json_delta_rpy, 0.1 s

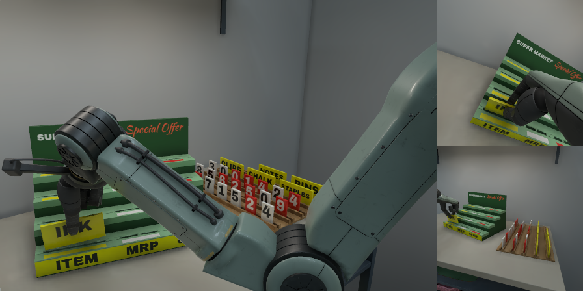R 489 455 88, 16 12 -98, 99 -8 15, 0, tips 20 46 148, 22 66 150, 8 54 76, -14 52 67. Base. Camera -169 424 416, 90 -35 -27, -36 -93 3

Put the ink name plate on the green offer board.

{"arm": {"position": {"x": -0.5, "y": -0.8, "z": -1.7}}}
